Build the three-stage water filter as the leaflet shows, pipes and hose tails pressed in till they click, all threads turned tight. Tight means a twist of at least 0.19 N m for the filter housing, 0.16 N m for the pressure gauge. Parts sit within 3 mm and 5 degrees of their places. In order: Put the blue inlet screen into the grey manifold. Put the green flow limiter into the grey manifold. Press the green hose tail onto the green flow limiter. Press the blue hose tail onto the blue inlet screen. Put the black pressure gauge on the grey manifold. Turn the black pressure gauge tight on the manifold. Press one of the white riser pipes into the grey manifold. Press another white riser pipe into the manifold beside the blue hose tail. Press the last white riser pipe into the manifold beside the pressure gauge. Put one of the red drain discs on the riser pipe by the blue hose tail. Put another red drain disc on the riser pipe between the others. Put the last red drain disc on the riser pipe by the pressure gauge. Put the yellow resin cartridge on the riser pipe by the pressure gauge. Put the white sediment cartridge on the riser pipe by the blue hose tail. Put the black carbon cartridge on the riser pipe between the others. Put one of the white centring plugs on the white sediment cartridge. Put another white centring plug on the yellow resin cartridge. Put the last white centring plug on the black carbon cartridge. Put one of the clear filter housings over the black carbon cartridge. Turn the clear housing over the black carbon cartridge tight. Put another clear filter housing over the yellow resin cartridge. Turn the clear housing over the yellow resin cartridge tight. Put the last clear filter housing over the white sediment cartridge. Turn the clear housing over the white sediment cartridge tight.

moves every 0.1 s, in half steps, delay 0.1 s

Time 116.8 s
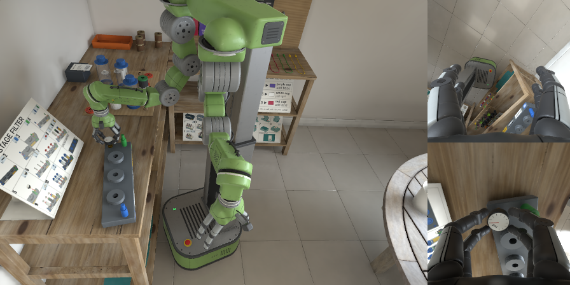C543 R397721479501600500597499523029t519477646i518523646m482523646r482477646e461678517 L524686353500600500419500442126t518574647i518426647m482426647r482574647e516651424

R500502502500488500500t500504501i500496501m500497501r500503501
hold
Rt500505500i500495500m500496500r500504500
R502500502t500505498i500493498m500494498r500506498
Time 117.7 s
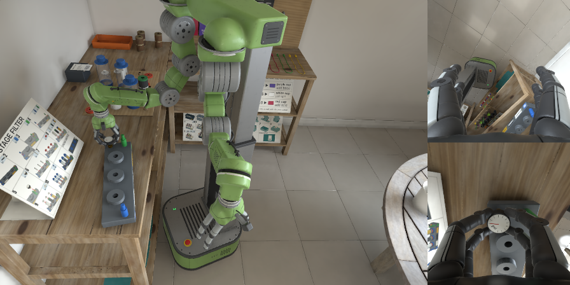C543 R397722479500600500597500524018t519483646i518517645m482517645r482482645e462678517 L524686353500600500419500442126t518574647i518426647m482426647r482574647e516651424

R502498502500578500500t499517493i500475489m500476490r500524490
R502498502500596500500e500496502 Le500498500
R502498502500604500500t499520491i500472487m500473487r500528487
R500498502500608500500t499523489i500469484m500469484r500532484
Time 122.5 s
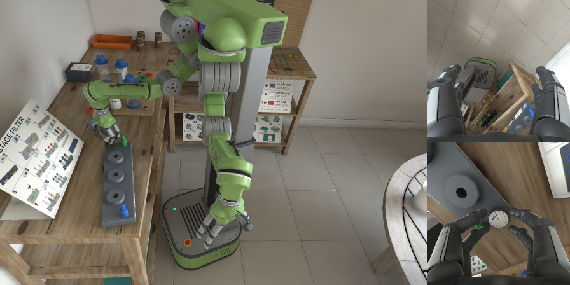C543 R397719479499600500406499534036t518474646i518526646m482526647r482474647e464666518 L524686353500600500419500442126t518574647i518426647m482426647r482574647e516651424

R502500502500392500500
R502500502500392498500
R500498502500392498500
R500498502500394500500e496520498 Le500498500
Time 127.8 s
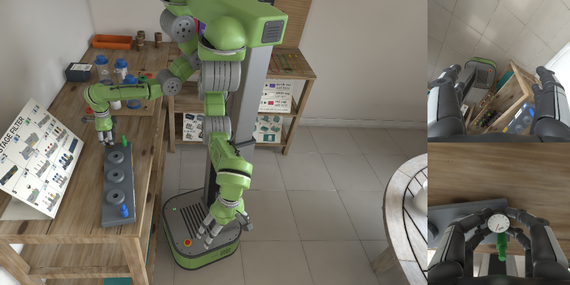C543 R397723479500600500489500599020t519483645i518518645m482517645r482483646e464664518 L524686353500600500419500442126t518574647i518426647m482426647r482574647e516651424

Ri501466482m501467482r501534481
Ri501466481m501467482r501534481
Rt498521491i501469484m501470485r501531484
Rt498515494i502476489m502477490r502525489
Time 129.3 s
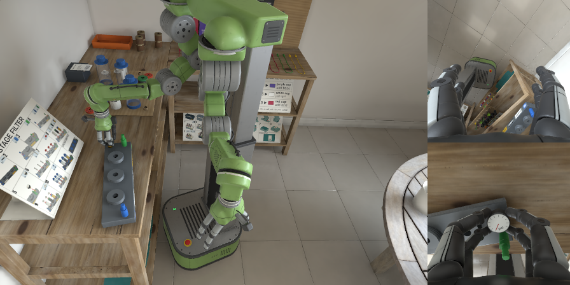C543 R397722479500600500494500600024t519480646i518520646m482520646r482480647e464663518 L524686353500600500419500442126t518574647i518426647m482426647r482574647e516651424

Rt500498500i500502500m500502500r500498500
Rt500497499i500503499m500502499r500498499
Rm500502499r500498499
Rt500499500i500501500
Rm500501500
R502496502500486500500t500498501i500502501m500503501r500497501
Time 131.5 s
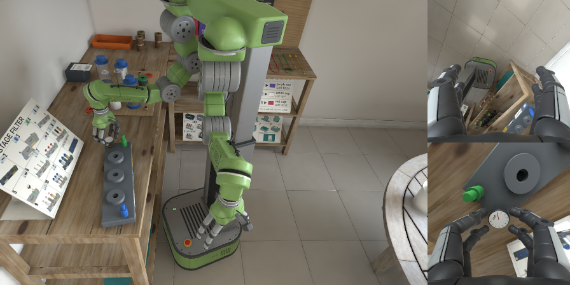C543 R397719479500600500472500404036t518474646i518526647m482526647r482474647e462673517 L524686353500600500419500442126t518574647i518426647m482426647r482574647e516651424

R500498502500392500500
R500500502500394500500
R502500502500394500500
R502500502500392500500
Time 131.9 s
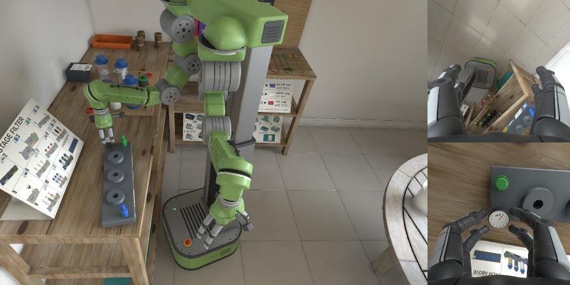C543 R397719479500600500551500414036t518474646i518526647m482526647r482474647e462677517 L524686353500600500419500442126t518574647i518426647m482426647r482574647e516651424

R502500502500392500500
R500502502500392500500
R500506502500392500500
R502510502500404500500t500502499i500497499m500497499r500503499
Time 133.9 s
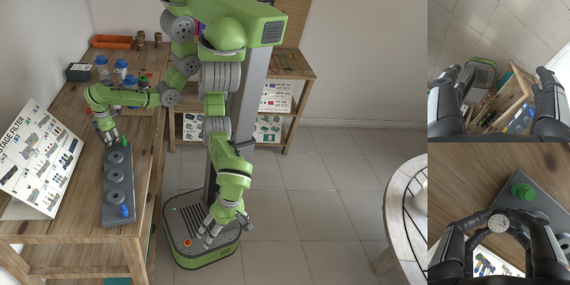C543 R397722479501600500571500430019t519483644i518517645m482517645r482483645e462678517 L524686353500600500419500442126t518574647i518426647m482426647r482574647e516651424

R502496502500608500500
R502496504500608502500
R502498504500608502500
R502496502500608500500e500492500
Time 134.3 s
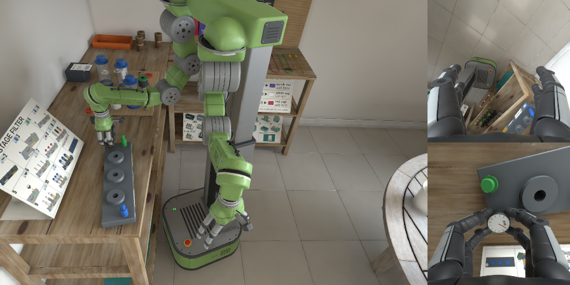C543 R397723479500600500487500401019t519483644i518517645m482517645r482483645e463675518 L524686353500600500419500442126t518574647i518426647m482426647r482574647e516651424

R502496502500608500500
R502498502500608500500
R502496502500606500500
R502496502500606500500
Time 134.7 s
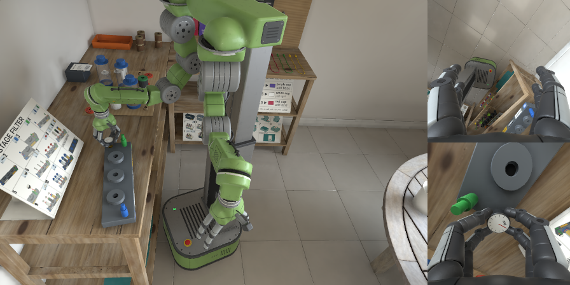C543 R397723479500600500419500442019t519483644i518517645m482517645r482482645e463673518 L524686353500600500419500442126t518574647i518426647m482426647r482574647e516651424

R502498502500608500500e500492500
R502498502500608500500
R502496502500608500500
R502496502500608500500
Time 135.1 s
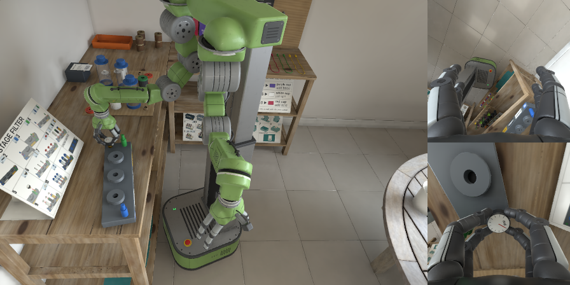C543 R397723479500600500400500509019t519483644i518517645m482517645r482482645e463671518 L524686353500600500419500442126t518574647i518426647m482426647r482574647e516651424

R502498502500606500500e500488500
R502496502500608500500
R502496502500608500500
R502498502500596500500
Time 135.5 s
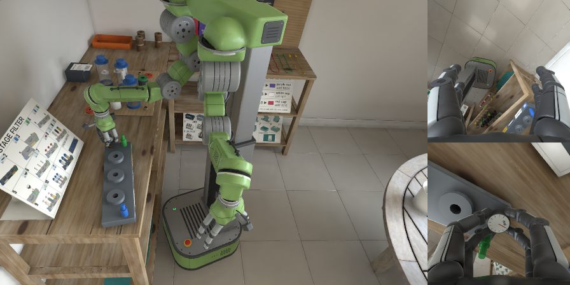C543 R397723479500600500438500579019t519483644i518517645m482517645r482482645e463668518 L524686353500600500419500442126t518574647i518426647m482426647r482574647e516651424

R500496502500576500500e500492500
R500496502500550500500
R500496502500522500500t499520491i501468482m501468483r501533482
R500496502500506500500i501468482m501468482r501533482
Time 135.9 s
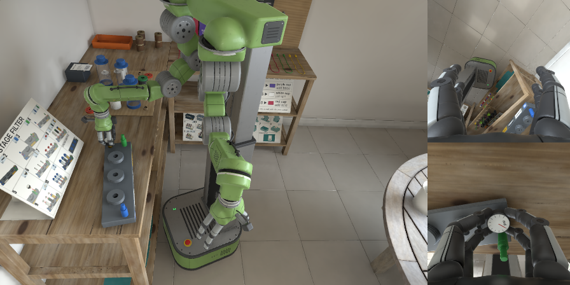C543 R397723479500600500492500600019t519483644i518517645m482517645r482482645e463666518 L524686353500600500419500442126t518574647i518426647m482426647r482574647e516651424

Ri501468482m501468482r501533482
Ri501468482m501468482r501533482
Rt499510496i501482493m501482493r501518493
Rt501500500i500499500m500499500r500501500
Rt500499500i500501500m500501500r500499500
R502498502t500499500i500501500m500501500r500499500
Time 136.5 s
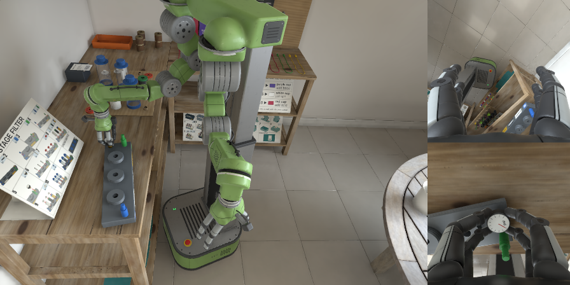C543 R397723479500600500494500600021t519481645i518518645m482518646r482481646e463666518 L524686353500600500419500442126t518574647i518426647m482426647r482574647e516651424

Rt499499499i500501499m500501499r500499499
Rt500499499i500501499m500501499
Rm500501499r500499499
Rt500499500i500501500m500501500
R502496502500486500500t500498500i500502500m500502500r500498500
R500488502500462500500i500502500
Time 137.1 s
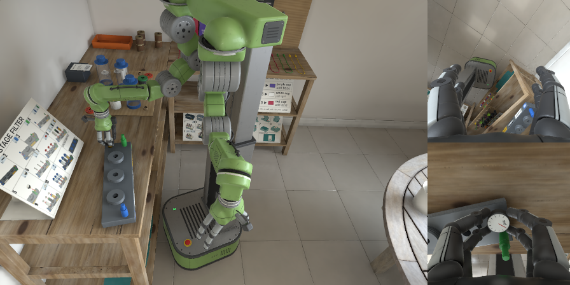C543 R397722479500600500494500600026t519479644i518521645m482521645r482478645e463666518 L524686353500600500419500442126t518574647i518426647m482426647r482574647e516651424

R500484502500436500500r500499500
R502484502500412500500t500499501i500502501m500502501r500498501
R502490502500398500500t500499501i500503501m500503501r500498501e498516498 Le500498500
R500496502500394500500t499498502i500503501m500503501r500497501e498518498
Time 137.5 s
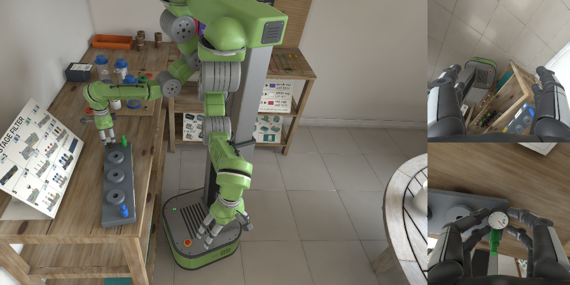C543 R397720479500600500451500587030t519477645i518523645m482523645r482477645e463666518 L524686353500600500419500442126t518574647i518426647m482426647r482574647e516651424

R500498502500394500500
R502500502500392500500t499498501m500502501
R500498502500392500500t500499500i500501500
R502500502500392498500t500499500e496518498 Le500498500
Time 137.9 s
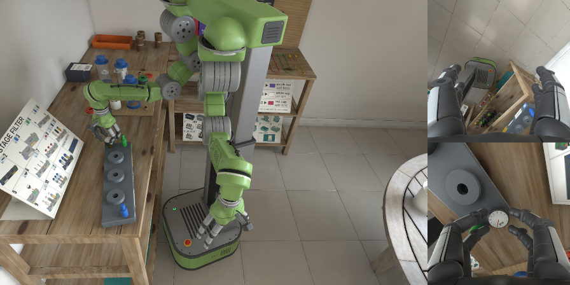C543 R397719479499600500401499514035t518474647i518525646m482526647r482474646e463670518 L524686353500600500419500442126t518574647i518426647m482426647r482574647e516651424

R502500502500394498500
R500498502500392500500
R500500502500392500500
R502500502500392500500
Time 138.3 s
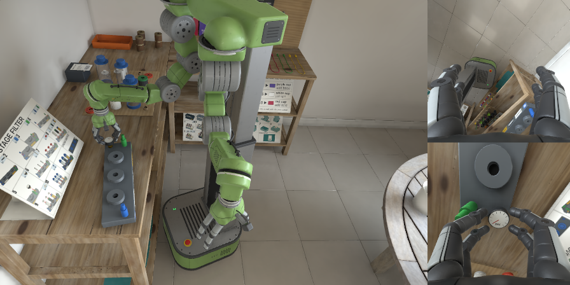C543 R397719479500600500422500437036t518474646i518526646m482526647r482474646e462673517 L524686353500600500419500442126t518574647i518426647m482426647r482574647e516651424

R500498502500394500500
R500500502500394500500
R500500502500392498500e494516497
R502498502500392500500
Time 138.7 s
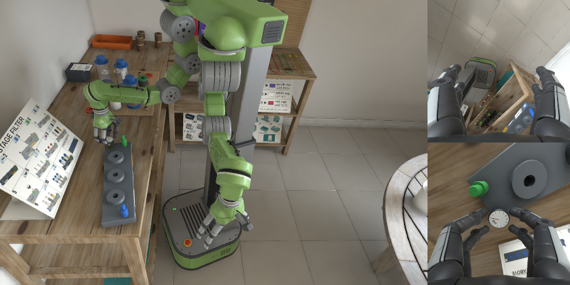C543 R397719479500600500482500402036t518474646i518526646m482526647r482474646e462675517 L524686353500600500419500442126t518574647i518426647m482426647r482574647e516651424

R502498502500392500500
R502498502500394500500
R500500502500394500500
R500500502500392500500
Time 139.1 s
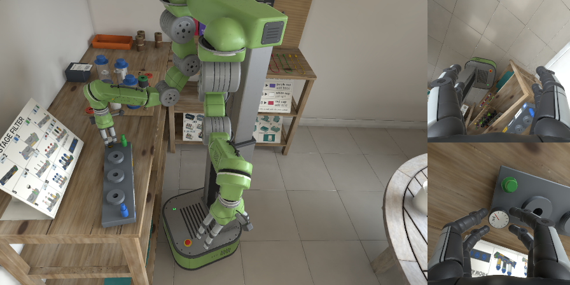C543 R397719479500600500560500420036t518474646i518526646m482526647r482474646e461678517 L524686353500600500419500442126t518574647i518426647m482426647r482574647e516651424

R500502502500392500500
R502506502500394500500
R502510500500404500500t500502500i500498500m500497499r500502500
R502514502500422500500t500508498i500489497m500487496r500511497
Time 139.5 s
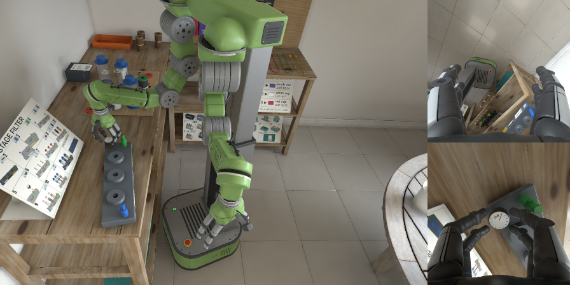C543 R397720479500600500599500488036t518474646i518526646m482526647r482474646e461680517 L524686353500600500419500442126t518574647i518426647m482426647r482574647e516651424

R502512502500450500500t500504500i500496500m500495500r500504500
Rt500504501i500497501m500497501r500503501
R500502502500496500500t500502500i500496500m500496500r500504500
Rt500512495i500481493m500481492r500519493
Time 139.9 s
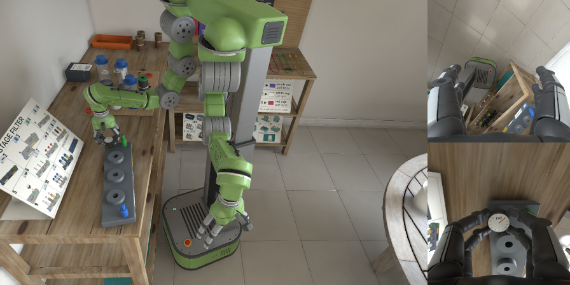C543 R397722479500600500596500527027t518479646i518522646m482521646r482479646e461682516 L524686353500600500419500442126t518574647i518426647m482426647r482574647e516651424

Rt500517492i500473488m500474488r500526488
Ri500475489r500524489
R500498504500512500500
R500498504500536500500
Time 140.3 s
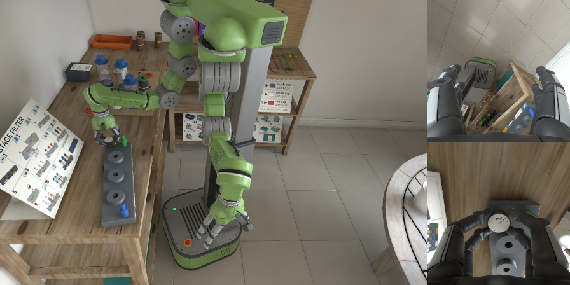C543 R397723479501600500596499527021t519482645i518518645m482518645r482482645e461682516 L524686353500600500419500442126t518574647i518426647m482426647r482574647e516651424

R500498502500564502500t500515494i500475489m500475489r500524489
R500498502500588502500t500518492i500472486m500472486r500528487e502500502 Le500498500
R500498504498602500500t499520490i500468483m500468483r500531484
R500498504500606500500t499522490i500467483m500468483r500533483
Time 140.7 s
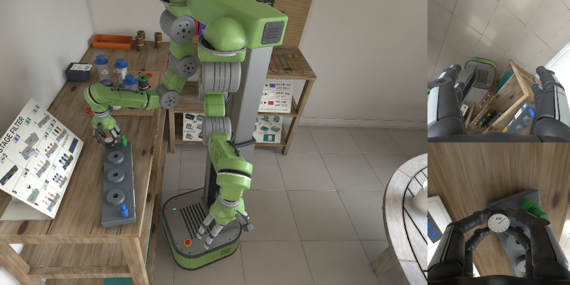C543 R397723479500600500597500474020t519482645i518518645m482518645r482482645e461681517 L524686353500600500419500442126t518574647i518426647m482426647r482574647e516651424

R500498504500608500500t499521490r500532483
R500498504500606500500i500467482
R502498504500606500500
R502498504500606500500e502494500
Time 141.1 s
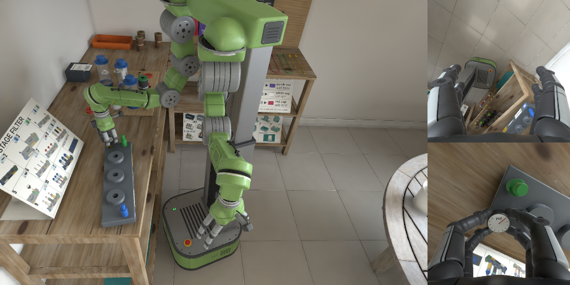C543 R397723479500600500557499418020t519482645i518518645m482518645r482482645e462679517 L524686353500600500419500442126t518574647i518426647m482426647r482574647e516651424

R502498502500606500500
R502498502500606500500
R502498504500606500500
R502498504500606500500e500492500
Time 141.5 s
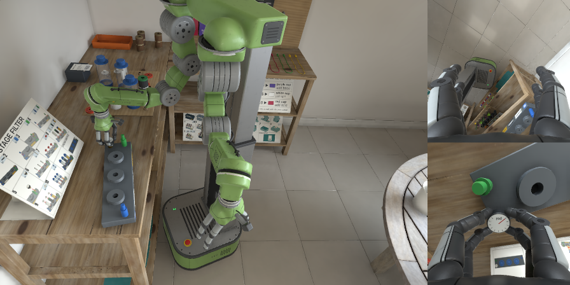C543 R397723479500600500480500402020t519482645i518518645m482517645r482482645e462677517 L524686353500600500419500442126t518574647i518426647m482426647r482574647e516651424

R502498502500606500500
R502498502500606500500
R502498502500606500500
R502498502500606500500e500490500
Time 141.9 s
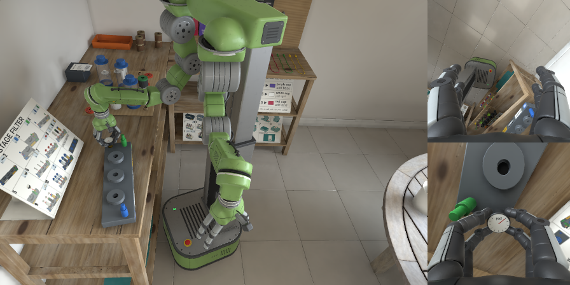C543 R397723479500600500416500446020t519482645i518518645m482517645r482482645e463675518 L524686353500600500419500442126t518574647i518426647m482426647r482574647e516651424

R502498502500606500500
R502498502500606500500
R502498502500606500500
R502498502500606500500e500490500
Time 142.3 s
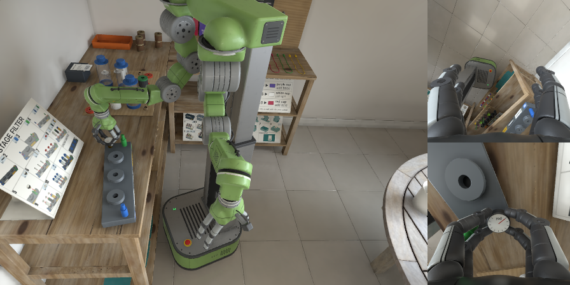C543 R397723479500600500403500523020t519482645i518518645m482517645r482482645e463672518 L524686353500600500419500442126t518574647i518426647m482426647r482574647e516651424

R500498502500606500500
R500498502500604500500
R502498502500594500500
R500498502500574500500t499518492i501471485m501471485r501529485e500494500
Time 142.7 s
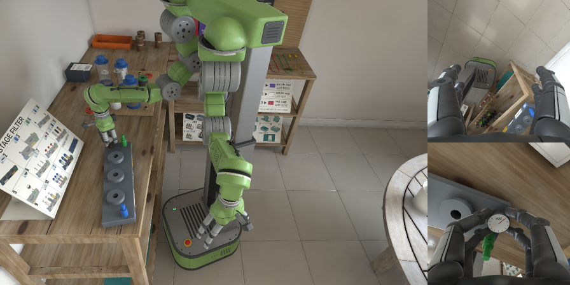C543 R397723479500600500456500590020t519482645i518518645m482517645r482482645e463669518 L524686353500600500419500442126t518574647i518426647m482426647r482574647e516651424

R500498502500552500500t499521491i501468483m501468483r501532483
R500498502500538500500i501468483m501468483r501532483
R500498502500524500500i501468483m501468483r501532483
R502498502500512500500i501469483m501468482r501532483
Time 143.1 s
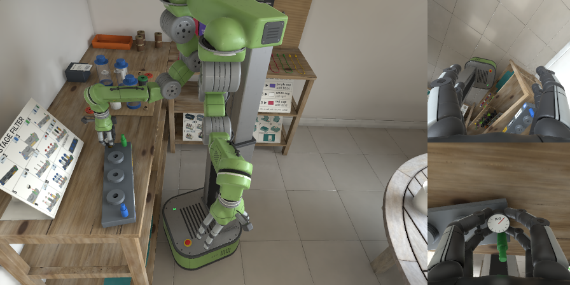C543 R397723479500600500488500599018t519482645i518517645m482517645r482483645e463668518 L524686353500600500419500442126t518574647i518426647m482426647r482574647e516651424

R502496502500508500500
hold
hold
hold
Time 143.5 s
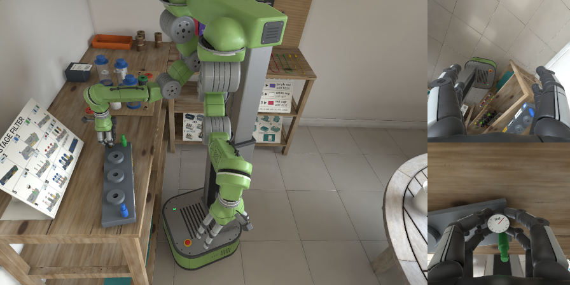C543 R397723479500600501491499600018t519482645i518516645m482517645r482483645e463668518 L524686353500600500419500442126t518574647i518426647m482426647r482574647e516651424

Rt499516493i501476488m501475488r501525488
Rt500505498i500491497m500491497r500509497
Rt500499500i500501500m500501500r500499500
Rt500499500m500501500r500499500
R500498502t500499500i500502500m500501500r500499500
Rt500499500i500501500m500501500r500499500
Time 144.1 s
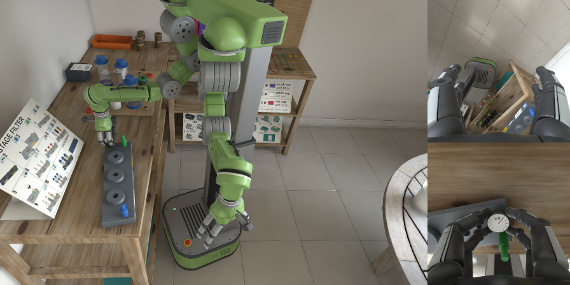C543 R397723479500600500492500600023t519480645i518519645m482519645r482480646e463668518 L524686353500600500419500442126t518574647i518426647m482426647r482574647e516651424

Rt500496500i500505500m500505500r500495500
Rt499493501i500507501m500507501r500493501
Ri500508501m500507501r500492501
Rt500497501i500505501m500504501r500496501
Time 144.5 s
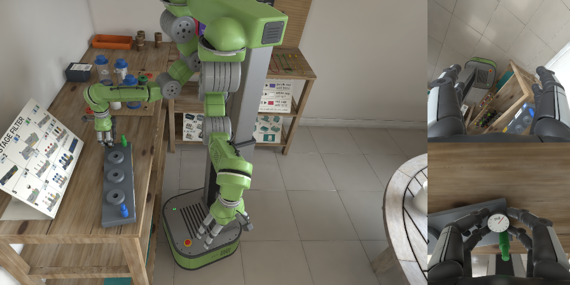C543 R397723479500600500494500600031t519476646i518523645m482524646r482476646e463668518 L524686353500600500419500442126t518574647i518426647m482426647r482574647e516651424

R502500502r500499500
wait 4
R502500502
hold
hold
hold
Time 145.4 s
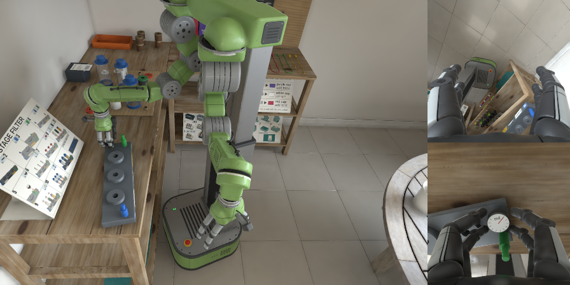C543 R397723479500600500494500600039t519473647i518528646m482527647r482472646e463668518 L524686353500600500419500442126t518574647i518426647m482426647r482574647e516651424

R502486502
R500472502t500503500i500498500m500497500r500502500
R491458507502500502500t500503499i500496499m500496499r500504499
R477450515504500502500t500512497i500484496m500484496r500516496e483468492
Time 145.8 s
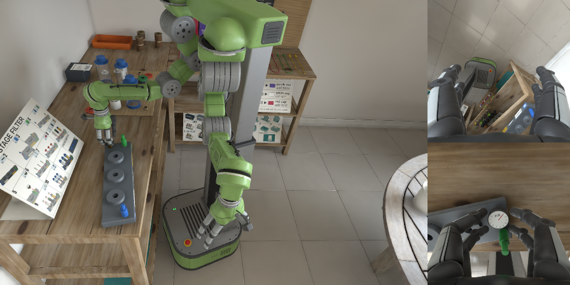C543 R397719479500600501494499600037t519474647i518527646m482526647r482473646e463667518 L524686353500600500419500442126t518574647i518426647m482426647r482574647e516651424

R457450531510500501500t500502500i500497500m500498500r500503500
R437454547514502502500t500507498i500490497m500489497r500510497
R428460558517502504500t500496502i500505502m500505502r500495502
R425464565517502504500
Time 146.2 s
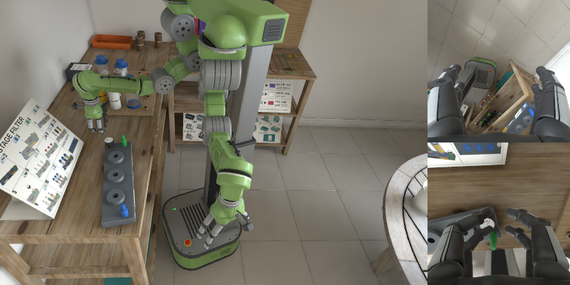C543 R384707489498599510495490599020t519481645i518517644m482516644r482483644e454660515 L524686353500600500419500442126t518574647i518426647m482426647r482574647e516651424

R427470570515504504500
R434474576513506507500
R441476583511506507500
R445476587509508507500
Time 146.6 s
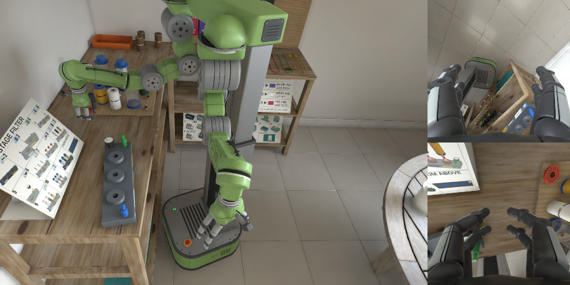C543 R370702502496598518499481598029t519477647i518522646m482522646r482478646e446657514 L524686353500600500419500442126t518574647i518426647m482426647r482574647e516651424

R454478592507510507500
R463480597503512508500
R471484602499514506500
R477484603497514506500
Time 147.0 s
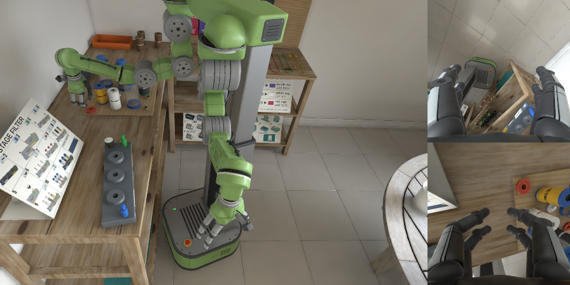C543 R360698523494597522508479597030t519477647i518523646m482522646r482477646e439655519 L524686353500600500419500442126t518574647i518426647m482426647r482574647e516651424

R485482604497514508500
R492484606497516508500
R498484605495518507500
R500484605495520507500
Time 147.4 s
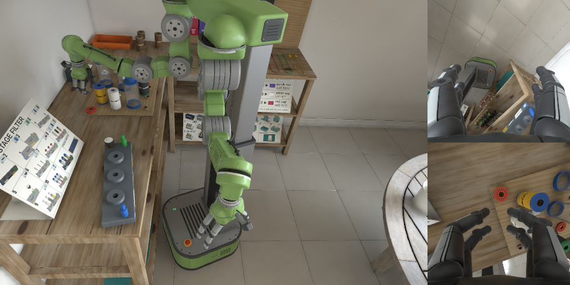C543 R356694549492598518522484596030t519477647i518523646m482522646r482477646e436654529 L524686353500600500419500442126t518574647i518426647m482426647r482574647e516651424

R504482604497520508500
R508482606497520508500
R512482603499520508500
R514480603501522508500
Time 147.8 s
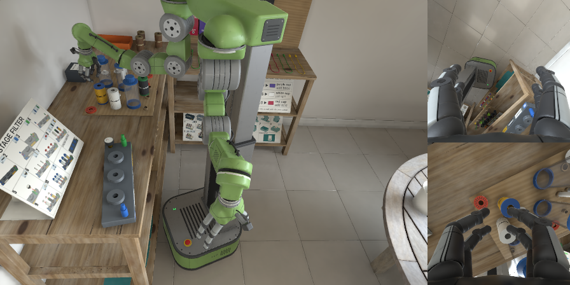C543 R357691569489598516535488593030t519477647i518523646m482522646r482477646e434652536 L524686353500600500419500442126t518574647i518426647m482426647r482574647e516651424

R513478601503522510500
R515476601505524511500
R517478601507524511500
R519480600509522511500
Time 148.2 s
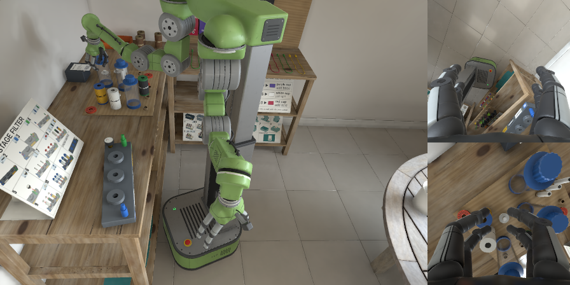C543 R360686594485597521554490584030t519477647i518523646m482522646r482477646e434649546 L524686353500600500419500442126t518574647i518426647m482426647r482574647e516651424

R519484600510522513500
R519488602512522515500
R519494600512520515500
R519500600512518515500
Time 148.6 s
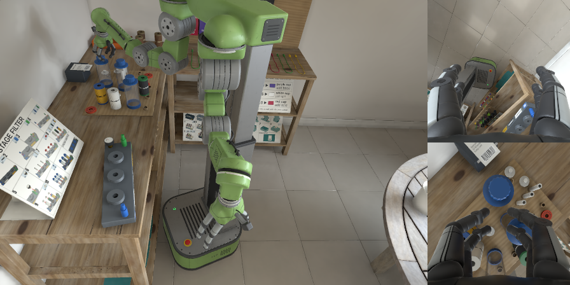C543 R362684614481594529566490574030t519477647i518523646m482522646r482477646e434649552 L524686353500600500419500442126t518574647i518426647m482426647r482574647e516651424

R521508600510516515500
R519518598510514515500
R517528597510510515500
R517536595508508513500
